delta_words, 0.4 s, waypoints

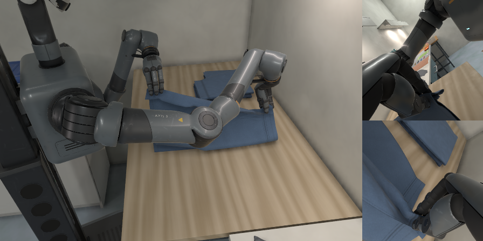R 298 586 880, 20 96 -21, -6 23 97, 1, tips 17 32 124, 24 50 125, 6 51 125, -13 48 121. L -122 482 857, 11 88 -46, -19 47 86, 0, tips 14 -36 123, 24 -50 125, 6 -51 125, -13 -48 121. Base. Camera 705, -2 58 81, 100 4 0

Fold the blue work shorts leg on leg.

R left 5 down 15 away 25 tipaway 0 close 1t503531487i498483493m500492496r500501500 L left 10 down 30 away 50 tipnear 1t506472488i498518491m500510495r500500499 B500500500
